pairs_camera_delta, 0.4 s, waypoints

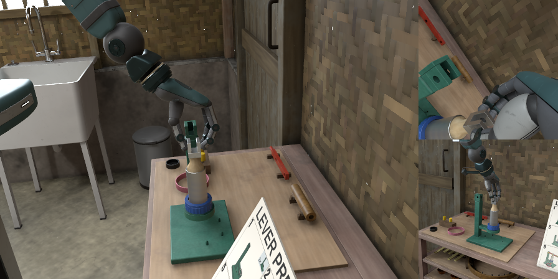R -29 7 802, 10 98 18, 99 -12 10, 21, tips 15 26 124, 24 63 125, 6 63 126. Base. Camera 584, -7 -91 -42

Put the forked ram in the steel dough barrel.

position x=+0 y=+0 z=-1 rotation rx=-0.2 ry=+0.0 rz=+0.1 grip=+30 thumb thumb_x=+0 thumb_y=-14 thumb_z=+0 index index_x=+0 index_y=+16 index_z=+1 middle middle_x=+0 middle_y=+17 middle_z=+0 | base forward=+0 left=+0 turn_left=+0.0
